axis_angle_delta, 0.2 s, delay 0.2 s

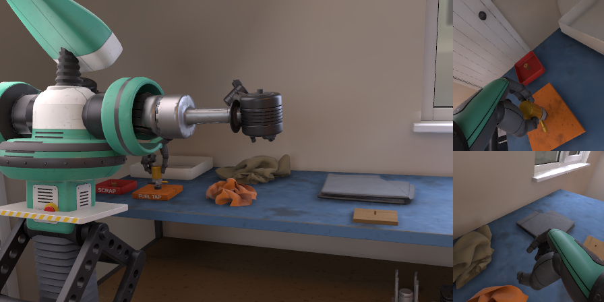R 520 -383 210, 51 28 -82, 49 -87 0, 26, tips 15 18 124, 15 75 125, 6 43 74, -10 40 66, -21 39 60. L 472 4 95, -1 -3 -100, 2 -100 3, 28, tips 16 -25 124, 24 -67 125, 6 -70 125, -10 -40 63, -21 -40 56. Base. Camera -859 -789 429, 92 36 -18, 36 -93 -4

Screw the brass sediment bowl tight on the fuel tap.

right position: 0.0 0.0 0.0; gripper: 2.6; thumb: 0.0 0.0 0.0; index: 0.0 0.0 0.0; middle: 0.0 0.0 0.0; ring: 0.0 0.0 0.0; little: 0.0 0.0 0.0
left position: -0.1 0.1 0.1; rotation: -0.01 -0.03 -1.00 39.5; gripper: 1.4; thumb: 0.0 -1.9 -0.5; index: -0.1 0.8 -0.2; middle: 0.0 1.0 -0.3; ring: 0.0 0.0 -0.4; little: 0.1 -0.1 -0.3
base: 0.0 0.0 0.0
